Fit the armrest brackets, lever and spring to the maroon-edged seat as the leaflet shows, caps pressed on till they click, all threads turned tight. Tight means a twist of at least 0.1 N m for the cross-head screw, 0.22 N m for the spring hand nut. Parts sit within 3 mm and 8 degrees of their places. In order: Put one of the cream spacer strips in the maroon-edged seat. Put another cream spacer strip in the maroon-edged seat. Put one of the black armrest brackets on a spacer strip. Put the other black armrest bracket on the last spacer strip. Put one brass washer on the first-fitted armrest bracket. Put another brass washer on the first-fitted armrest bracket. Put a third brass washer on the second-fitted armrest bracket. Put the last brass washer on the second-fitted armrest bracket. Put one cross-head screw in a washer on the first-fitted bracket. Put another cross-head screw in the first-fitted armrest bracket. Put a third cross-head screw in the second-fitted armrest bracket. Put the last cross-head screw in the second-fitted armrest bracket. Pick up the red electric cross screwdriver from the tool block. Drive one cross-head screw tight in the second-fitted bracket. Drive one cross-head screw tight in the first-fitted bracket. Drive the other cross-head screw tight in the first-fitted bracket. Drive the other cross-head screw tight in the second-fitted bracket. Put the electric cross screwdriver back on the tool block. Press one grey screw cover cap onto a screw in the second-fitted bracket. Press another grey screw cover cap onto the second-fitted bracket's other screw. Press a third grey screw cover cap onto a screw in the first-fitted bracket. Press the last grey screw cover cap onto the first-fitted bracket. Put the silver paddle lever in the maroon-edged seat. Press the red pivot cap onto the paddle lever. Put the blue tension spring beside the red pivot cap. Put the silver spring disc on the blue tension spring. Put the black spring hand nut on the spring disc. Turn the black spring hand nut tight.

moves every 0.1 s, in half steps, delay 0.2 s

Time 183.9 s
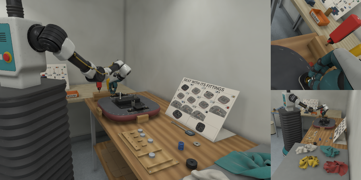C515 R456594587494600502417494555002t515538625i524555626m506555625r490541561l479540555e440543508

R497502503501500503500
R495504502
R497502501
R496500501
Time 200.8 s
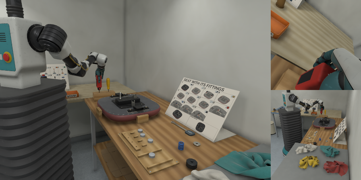C515 R420577617500600500461500592051t515514624i521580625m504580625r487581622l473582610e408537521

Rt500504500i500495500m500495500r500495500l500497500
Rt500504500i500495500m500495500r500495500l500496500
Rt500504500i500495500m500495500r500495500
Rt500499500i500495500m500495500r500495500l500496500
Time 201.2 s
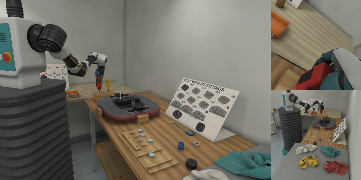C515 R420577617500600500461500592041t515518624i521574625m504574625r487575622l473577609e408537521

Rt500505499i500497499m500499499r500495500l500494500
Rt501520496i500492498m500497499
Rt503533491i500486496m500494498
R499488497t503535489i500483495m500491497r501495498
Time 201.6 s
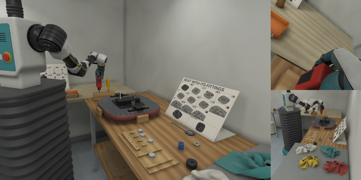C515 R420577617500600500461500592038t515519624i521572625m504572625r487569622l473571609e408537521

R499472497t503534489i499480495m500489497r501494498l500498500
R498446499m500488497
R496422501l500498500
R497408497t502534488
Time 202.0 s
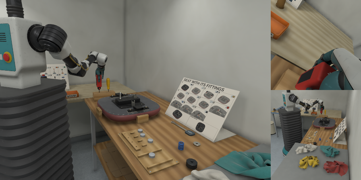C515 R421572617500600500461500592036t516521624i520572625m504572625r488568621l473569609e408536522

R502404494
R519418481501502498500
R545440459500508500500
R555466448500510500500
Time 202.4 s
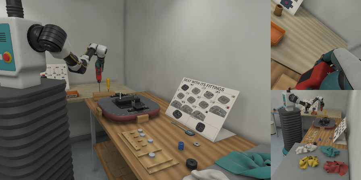C515 R422555616500600500461500592036t516521624i520572626m503572625r488568621l473568609e409532524

R546482455500508500500
R527490472500506500500
hold
hold
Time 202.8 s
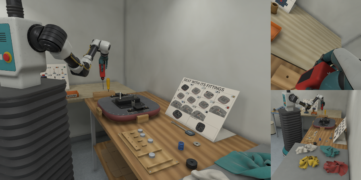C515 R432551607500600501467499594036t516521624i520572626m503572625r488568621l473568609e413538521

Rt500534488i500479494m501489496r500496499
hold
B500500499
B496497489
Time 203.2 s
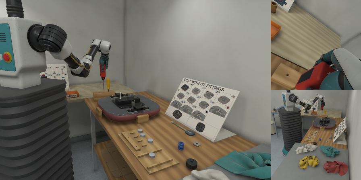C515 R432551607500600500467500594036t516521624i520572626m504572625r487568621l473568609e413538521

B490493472
B486490458
B485489455
B488491464
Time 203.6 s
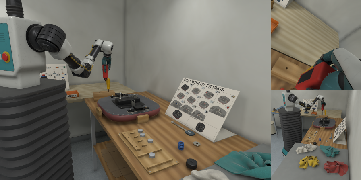C515 R443551598500600500474500597036t515521624i520572626m504572625r487568621l473568609e418538512

B493495481
hold
hold
hold
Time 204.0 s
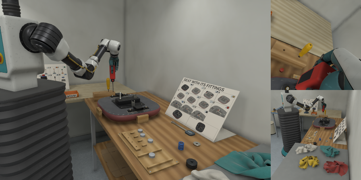C515 R454551587500600501481499598036t515521624i520572626m504572625r487568621l473568609e423537505

hold
hold
hold
hold
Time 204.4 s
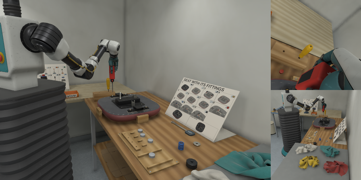C515 R454551588500600500481500598036t515521624i520572626m504572625r487568621l473568609e423538505

R496496501
hold
hold
R498506499499500502500
